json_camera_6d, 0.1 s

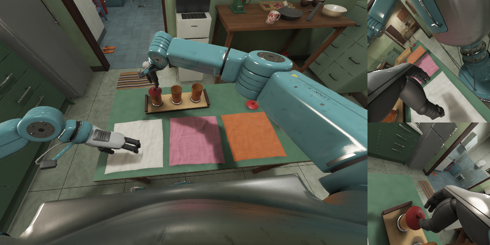R -140 -185 573, -1 51 86, -58 -70 41, 29, tips 15 25 124, 22 69 125, 4 69 125. L -222 104 453, 0 50 86, -100 8 -5, 75, tips 15 -1 124, 21 -91 125, 4 -91 125. Base. Camera 1346, 0 -51 -86
{"right": {"position": [-0.140, -0.185, 0.573], "rotation": [-0.814, 0.498, -0.299, -0.581, -0.703, 0.410], "gripper": 0.029, "thumb": [0.015, 0.025, 0.124], "index": [0.022, 0.069, 0.125], "middle": [0.004, 0.069, 0.125]}, "left": {"position": [-0.222, 0.104, 0.453], "rotation": [0.098, 0.860, -0.501, -0.995, 0.084, -0.051], "gripper": 0.075, "thumb": [0.015, -0.001, 0.124], "index": [0.021, -0.091, 0.125], "middle": [0.004, -0.091, 0.125]}, "base": [0.000, 0.000, 0.000]}

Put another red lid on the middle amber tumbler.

{"right": {"position": [-0.110, -0.189, 0.565], "rotation": [-0.814, 0.499, -0.299, -0.581, -0.702, 0.412], "gripper": 0.029, "thumb": [0.015, 0.025, 0.124], "index": [0.022, 0.069, 0.125], "middle": [0.004, 0.069, 0.125]}, "left": {"position": [-0.222, 0.104, 0.453], "rotation": [0.098, 0.860, -0.501, -0.995, 0.084, -0.051], "gripper": 0.075, "thumb": [0.015, -0.001, 0.124], "index": [0.021, -0.091, 0.125], "middle": [0.004, -0.092, 0.125]}, "base": [0.000, 0.000, 0.000]}
